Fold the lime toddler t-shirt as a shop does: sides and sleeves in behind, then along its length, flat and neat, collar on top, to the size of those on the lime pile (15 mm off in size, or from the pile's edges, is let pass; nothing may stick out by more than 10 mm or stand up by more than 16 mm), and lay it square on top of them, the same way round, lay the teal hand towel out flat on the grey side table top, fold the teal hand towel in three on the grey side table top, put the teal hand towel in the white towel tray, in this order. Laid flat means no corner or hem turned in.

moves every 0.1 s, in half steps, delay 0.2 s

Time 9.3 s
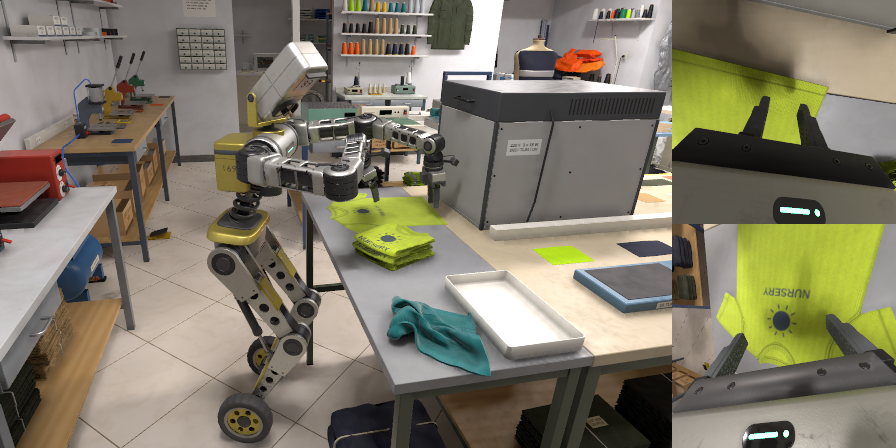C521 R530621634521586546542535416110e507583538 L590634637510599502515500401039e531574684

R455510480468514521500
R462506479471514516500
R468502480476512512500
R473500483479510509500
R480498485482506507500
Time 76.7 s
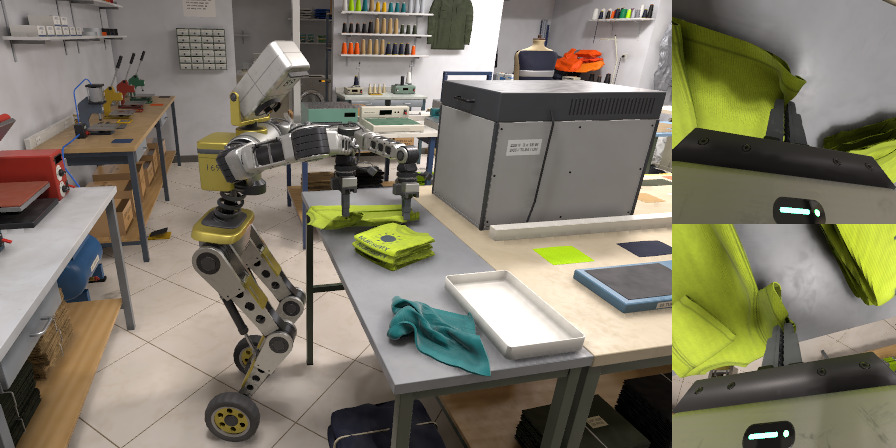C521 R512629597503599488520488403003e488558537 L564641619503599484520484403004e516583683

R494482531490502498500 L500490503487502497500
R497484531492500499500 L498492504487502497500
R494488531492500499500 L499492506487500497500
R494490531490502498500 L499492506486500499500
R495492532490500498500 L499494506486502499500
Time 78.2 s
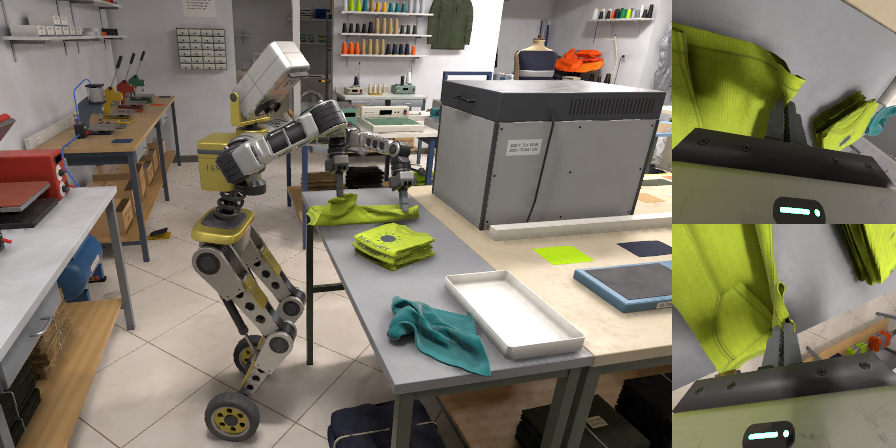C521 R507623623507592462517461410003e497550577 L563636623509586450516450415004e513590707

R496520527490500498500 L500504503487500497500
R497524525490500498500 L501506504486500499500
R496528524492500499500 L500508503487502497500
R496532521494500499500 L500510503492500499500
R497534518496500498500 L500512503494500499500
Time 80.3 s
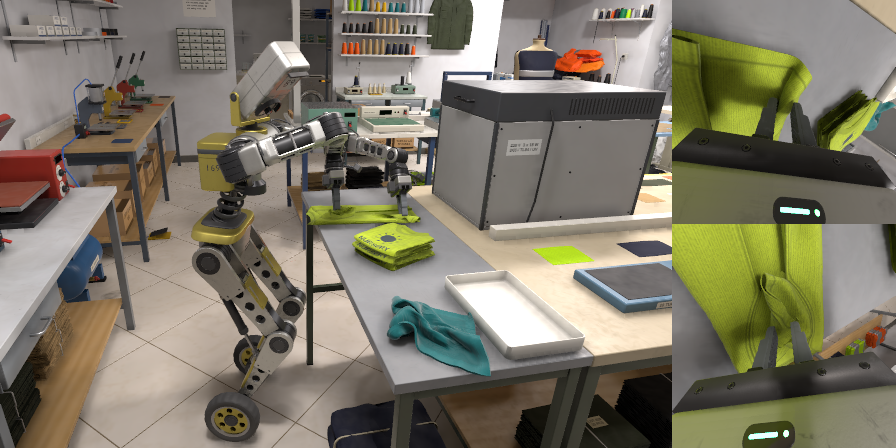C521 R505639635508589456515455412020e500560593 L563641626509584446514446417021e511594711

R500506503521500504500 L500504503527500504500
R500504503521500504500 L500504503527500504503
R500504503521500504500 L498504504527500504500
R498504504521500504500 L499504506527498504500
R499504508521500504500 L499502508527500504500
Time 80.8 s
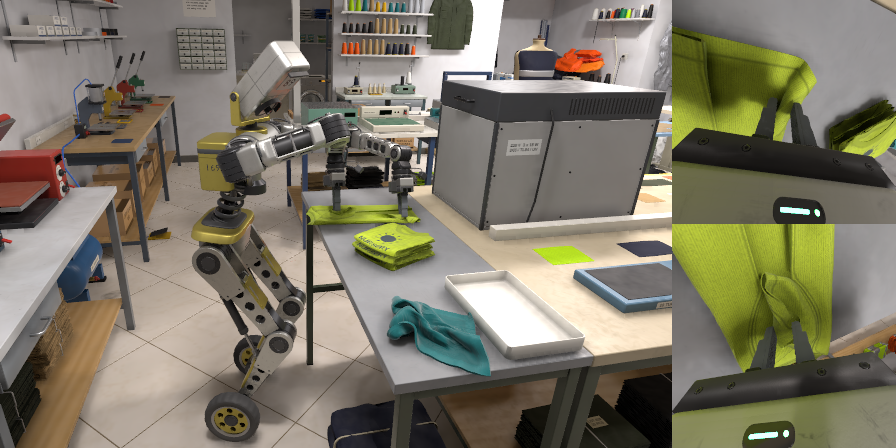C521 R505640635505596471516471406023e501560584 L563642626506594466515466407023e514587701

R499504511521500504497 L497504513525500505500
R497504515521500504500 L497504515524500504500
R497502518518500503500 L498502517523500502497
R496502521513500503500 L497502518515500503500
R496502521 L497502518507500502500
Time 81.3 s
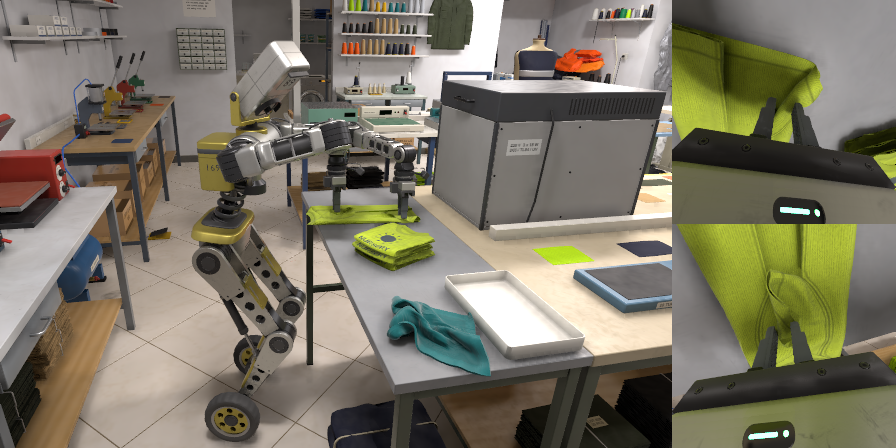C521 R505641638501600491517491402020e502563575 L562643629502599490516490402024e516584691

R496502524 L496502521
R496500524502500499500 L496500521502500499500
R496500524503500500500e500500518 L496500521e501490520
R496502524e500500518 L496500521503500500500
R496502524503500500500e499500521 L498500520
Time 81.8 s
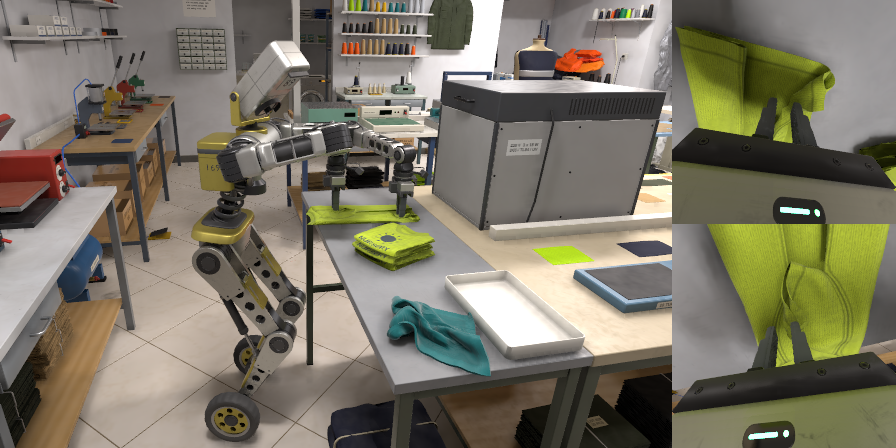C521 R503641644500600497517497401020e503564577 L561643635501600498517497401021e516583692

R495500522 L497502518501500502500
R498500520 L497500518501500502500
R498500517 L497500515
R496494514 L499494511
R497486513 L498486510
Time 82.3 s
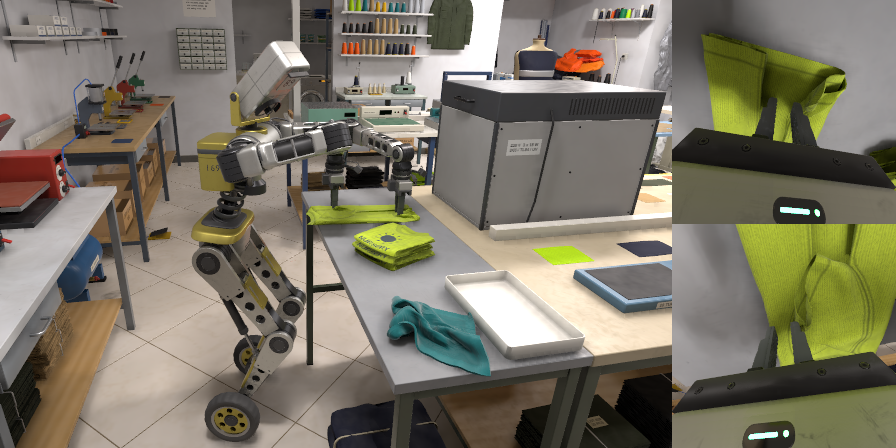C521 R503642650500600499517499401020e503565582 L560643640500600499516499401021e515582696

R499476511 L498478510
R498470510 L499474508
R499466508 L499470506
R501466507 L499470506
R501478504 L500480503
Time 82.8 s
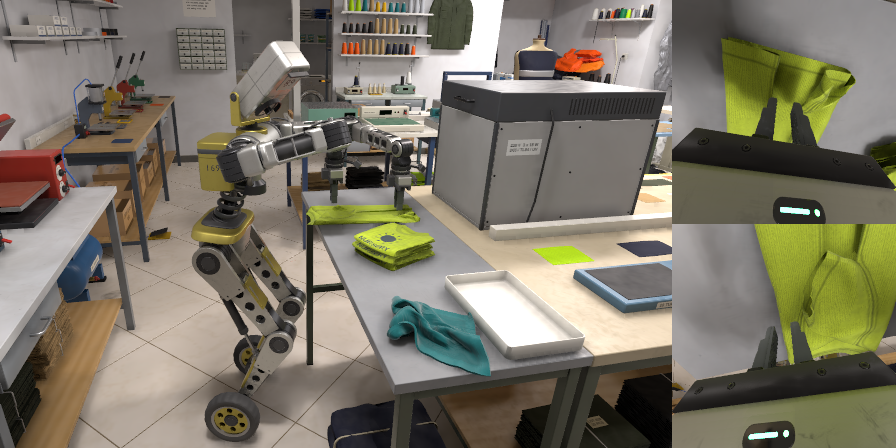C521 R502637653500600499517499401020e502563584 L560639643500600499517499401021e515580699

R498492501
L500500500
hold
L500500497502500499494
R500494497503496500500 L505502478
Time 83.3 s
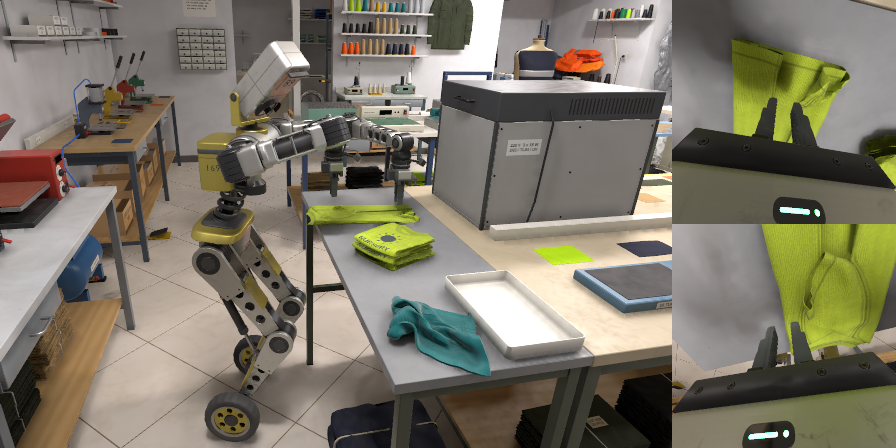C521 R502632654500600499517499401020e501561585 L560635643500600499516499401021e514578700

R501488494503492500500 L510502458500500497492
R502484490500490500500 L511502450
R502482490500490500500 L510502453499500496497
R502484490500490500500 L511504457
R502486490500490500500 L511506463499500496500
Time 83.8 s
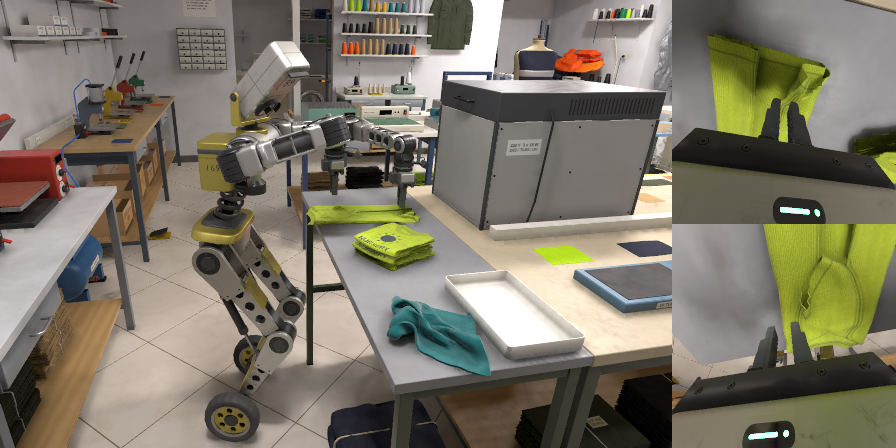C521 R502629653500600500522500403020e501560583 L562635635502600500516500401007e515578692

R503486487500490500500 L510506468499500496500
R503486487500490500500 L510506474499500496493
R504488486500490500500 L508506481497500497500
R504490486500490500500 L506508488497500497500
R503490485500490500500 L506510495e501498492
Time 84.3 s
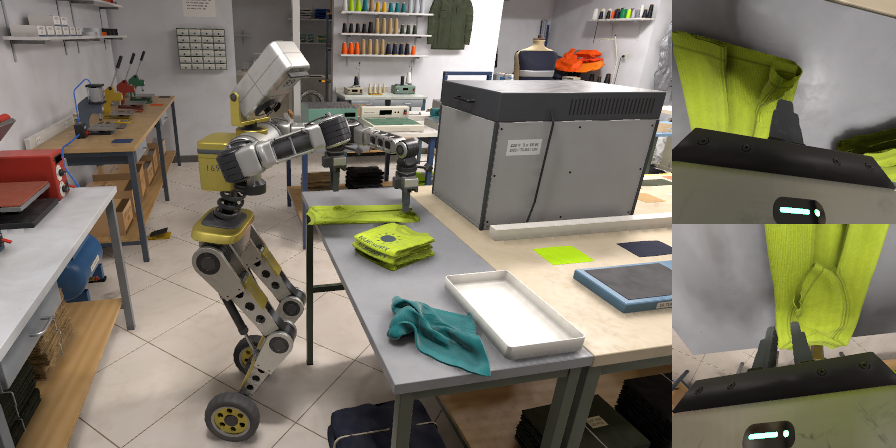C521 R503625650500600500532500405020e501559579 L565637626505600499516498401000e515580682

R503492485502490499503 L503514497
R505494483502486499500 L504518499
R505496483500482500500 L506522501
R505494481498480501500 L508520501
R506494479500480500500 L507518499
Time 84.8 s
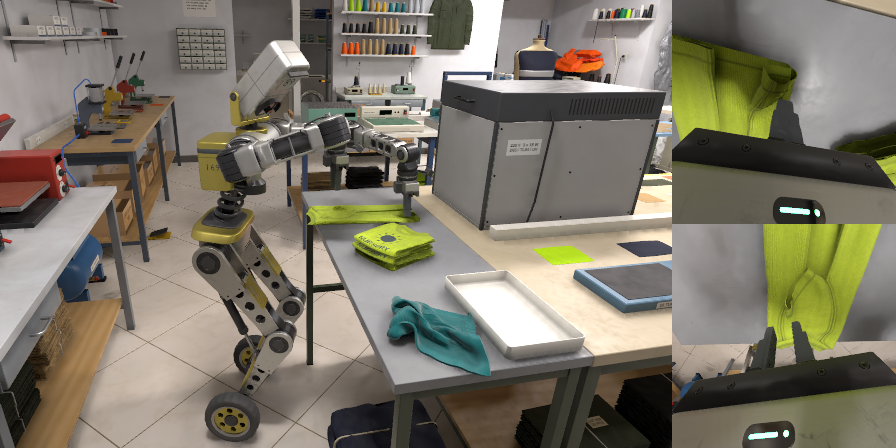C521 R504623646501600501542500409023e501558574 L566640625506600498516497401000e515581680

R508496478500482500500 L507512502
R509496477500482500504e495498478 L508506504
R508494475500480500500 L511502507
R510494474500480500500 L512500508
R513496474500480500500 L514498511
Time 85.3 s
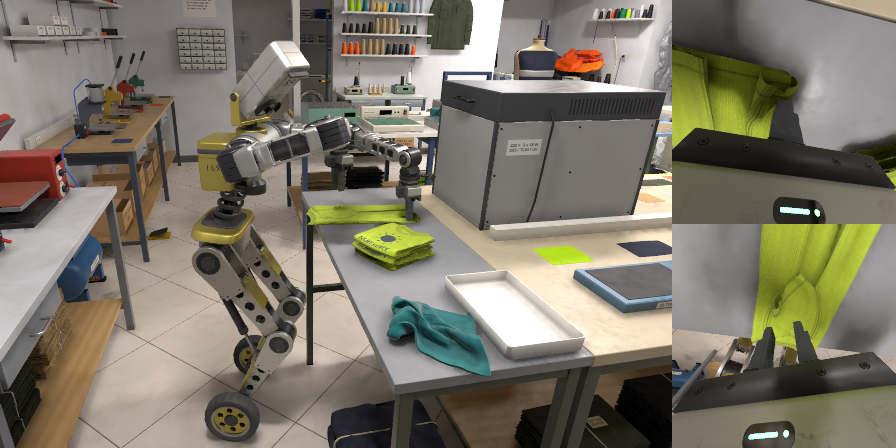C521 R506622639500600501560500420027e500559567 L569644626506600498517497401000e515584678

R513498474500480500504 L516500513
R513496471500480500500 L515502516
R513496469500482500500 L517502517
R513496469498482501500 L518500522
R516496469498480501503 L515500521
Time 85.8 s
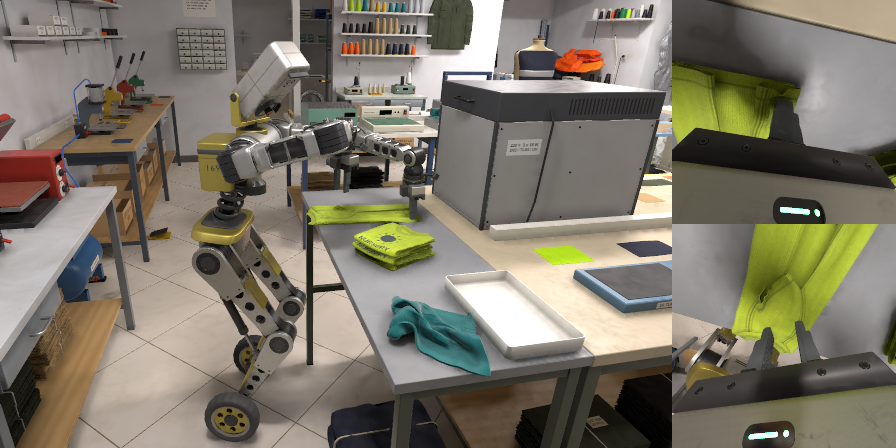C521 R509621631500600501574501432031e499561559 L573644630506600498517497401000e515584678

R518496468500480500500 L513500523
R518498465499480498500 L512500521
R517498463499480498500 L511500522
R518498465500482500504e489500470 L509500524
R518498462500482500500 L503500523
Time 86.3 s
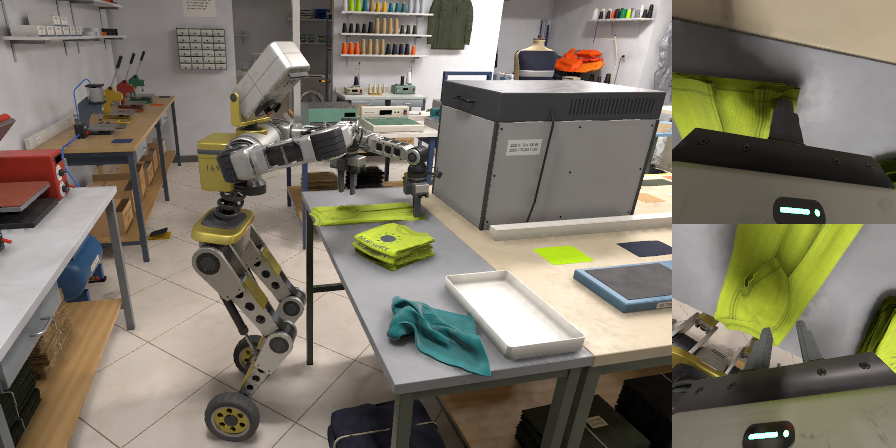C521 R514620623500600500584500446034e498562553 L576644635506600498516497401000e515585679

R520498461500480500500 L499498521500500500510
R521498460500480500500 L498494523502502499507
R523498458500480500504 L496490524502506499500
R523498458500480500500 L495482525500508500500e500480531
R523498458499482498500 L493474526500508500511
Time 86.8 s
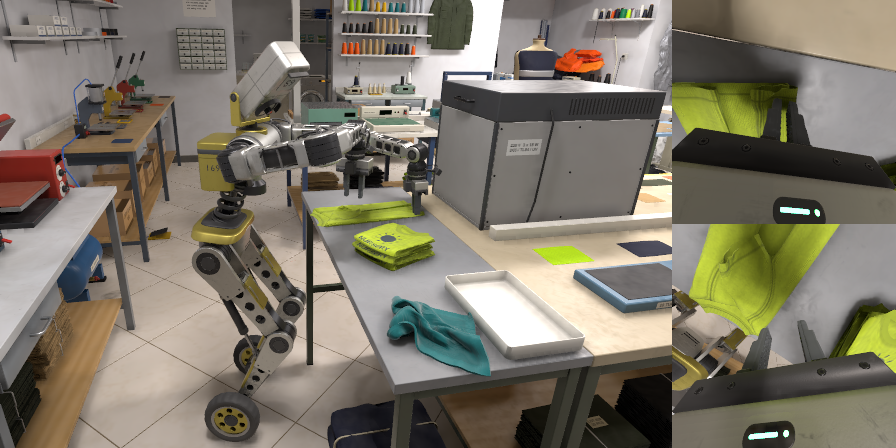C521 R519619612500600501593500463042e495564545 L576643641507600499515498401004e516584685

R521498457499482498500 L490468529500508500500
R523500455500480500503 L490464532501508502515
R525500454500480500500 L490460532501508502500
R523500455500482500500 L487462529500508500500
R513500471500490500500 L490476519
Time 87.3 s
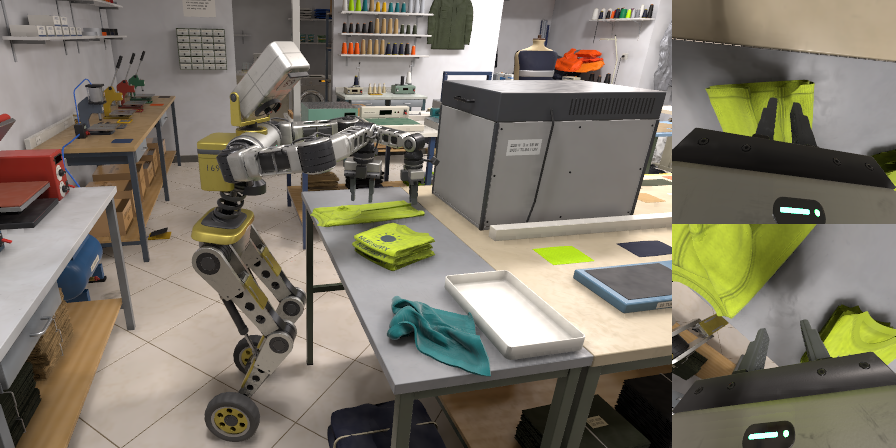C521 R525619600500600501598500481045e491567537 L574635649507600499508498400020e515579695

hold
hold
hold
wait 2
B502500505
B508500519
